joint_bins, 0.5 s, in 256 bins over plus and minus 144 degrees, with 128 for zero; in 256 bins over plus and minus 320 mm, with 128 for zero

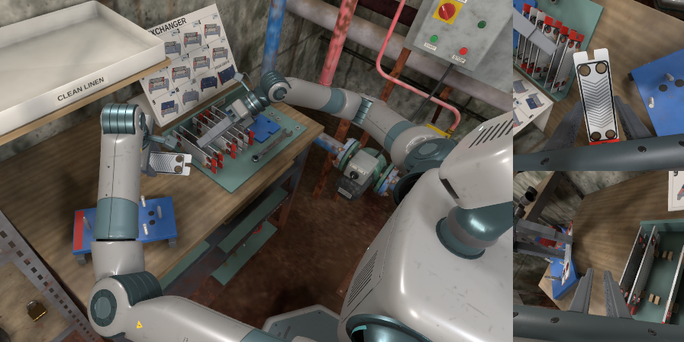R joints 44 56 -38 116 78 -58 -131, 643 -215 130, 49 63 -61, 13 -74 -66, 20. L joints 69 7 -49 81 -118 96 -95, 709 -74 135, 17 -39 -91, -42 80 -42, 59. Torso joints 636. Base. Camera 231 381 848, 24 -61 -75, -87 -48 11

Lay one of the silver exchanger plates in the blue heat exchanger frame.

137 120 116 137 103 100 144 40 137 136 113 127 140 132 139 106 128 128 128 128
